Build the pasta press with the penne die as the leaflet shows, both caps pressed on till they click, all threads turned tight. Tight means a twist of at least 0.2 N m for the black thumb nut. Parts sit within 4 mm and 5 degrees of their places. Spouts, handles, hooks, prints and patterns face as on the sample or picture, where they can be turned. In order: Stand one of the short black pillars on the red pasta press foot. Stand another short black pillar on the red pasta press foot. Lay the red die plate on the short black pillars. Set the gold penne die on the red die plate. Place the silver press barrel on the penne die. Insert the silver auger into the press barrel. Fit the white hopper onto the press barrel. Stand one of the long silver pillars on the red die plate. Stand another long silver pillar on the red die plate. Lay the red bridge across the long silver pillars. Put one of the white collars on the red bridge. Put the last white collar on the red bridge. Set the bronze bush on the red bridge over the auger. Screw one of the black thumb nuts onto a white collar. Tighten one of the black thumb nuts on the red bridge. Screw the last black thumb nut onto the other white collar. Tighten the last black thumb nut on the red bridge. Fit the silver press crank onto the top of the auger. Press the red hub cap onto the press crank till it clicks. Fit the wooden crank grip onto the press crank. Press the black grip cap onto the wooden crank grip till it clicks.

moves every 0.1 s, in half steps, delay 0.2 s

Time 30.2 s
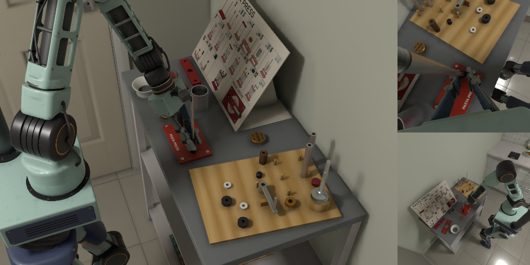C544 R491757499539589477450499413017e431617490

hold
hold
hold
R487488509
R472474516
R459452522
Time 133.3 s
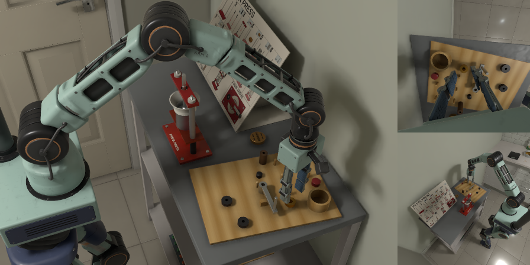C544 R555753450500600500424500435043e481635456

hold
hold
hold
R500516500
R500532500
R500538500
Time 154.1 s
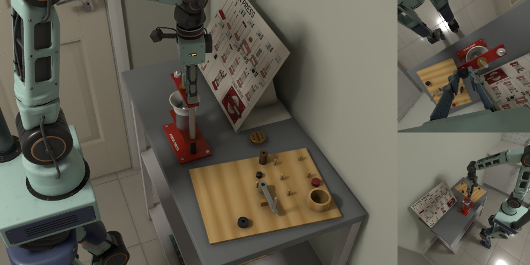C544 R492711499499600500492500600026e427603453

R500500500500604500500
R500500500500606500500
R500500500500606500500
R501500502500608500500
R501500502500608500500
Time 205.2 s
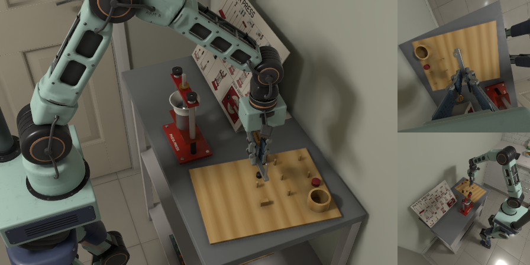C544 R531732465500600500403500474012e457615460

R445434555499498503500
R444434553499496503500
R444432553
R444434553501498502500
R444436556501496502500
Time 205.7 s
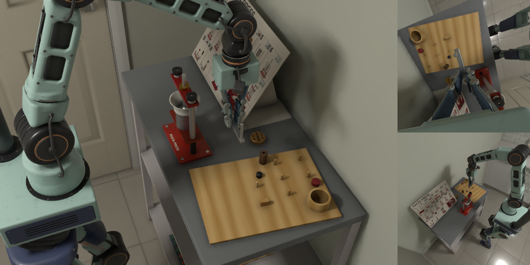C544 R516713480500600500404500471012e439607458

R443436559
R441442560499496503500
R440448561
R443462555501496502500
R451474546
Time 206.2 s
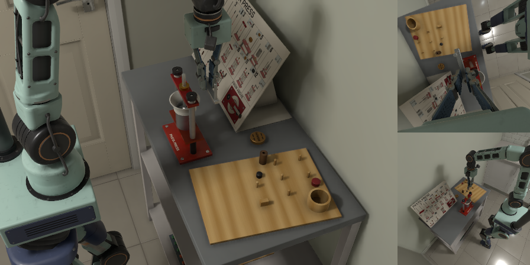C544 R500696496499600500405499468012e426603455

R466496532
R482512519
R494516509
R498510501
R500504500
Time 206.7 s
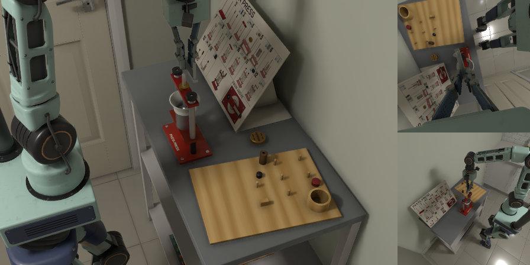C544 R489691507499600500406499466012e422603453

hold
hold
R502510499
R501520497
R499520498
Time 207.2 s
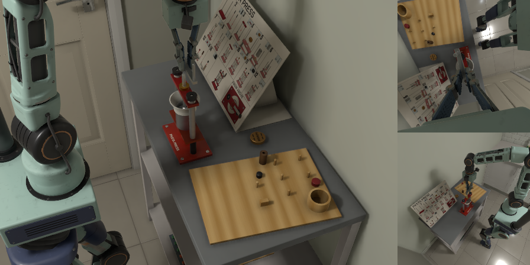C544 R489693507498600500406499466012e422603454

R500516500
R500514500
R500514500
R500508500
hold
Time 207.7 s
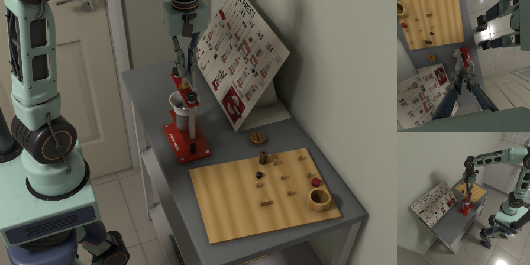C544 R489698507498600500406498466012e423603455

hold
R500514500
R500526500
R500532500
R500528500
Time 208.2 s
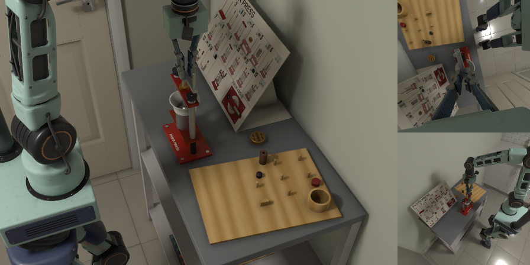C544 R488701507498600500406498466012e424603455

R500520500500500500500
R500514500
hold
hold
hold
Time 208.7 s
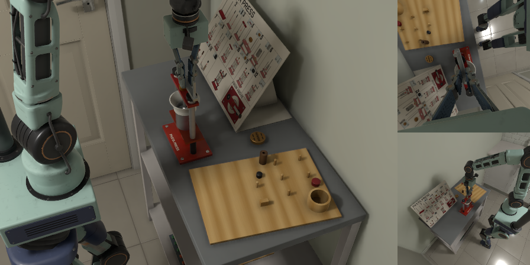C544 R489706507498600500406498466012e425604457

R500500500500500500510
hold
hold
hold
hold
hold
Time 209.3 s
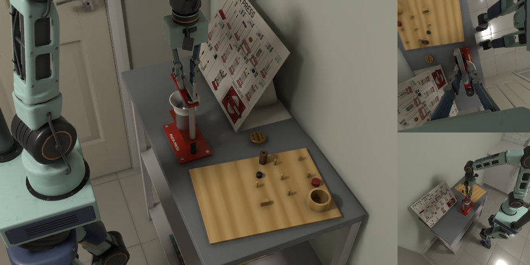C544 R489706507498600500406498466022e425604457

R502482499
R506458498498500501518
R521434491
R537424483500500500500
R557434474
R575456468
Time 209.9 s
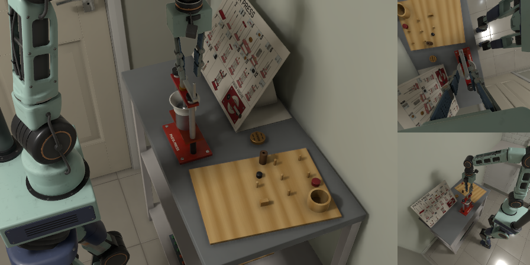C544 R492696505498600499406498466034e425603456

R584500464
R584540464
R581560466
R576564467
R576566467501500497500
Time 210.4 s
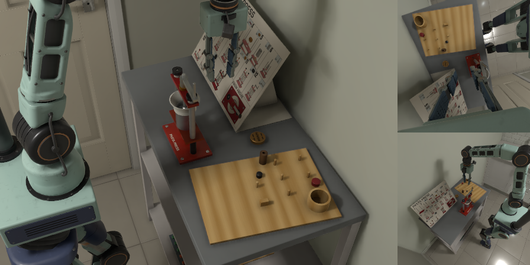C544 R512694496497600500406497466040e434606459

R578568466
R576566467
R576566467
R575566468
R575564468
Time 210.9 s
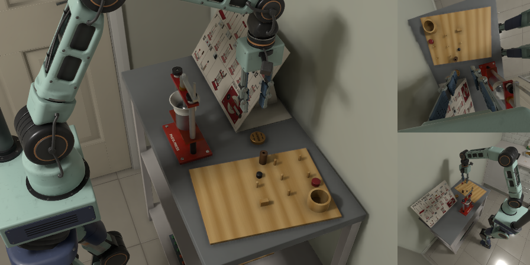C544 R533712487498600500406498466040e452614464

R576564467499498496500
R575564468
R577566468
R577566468
R576566467
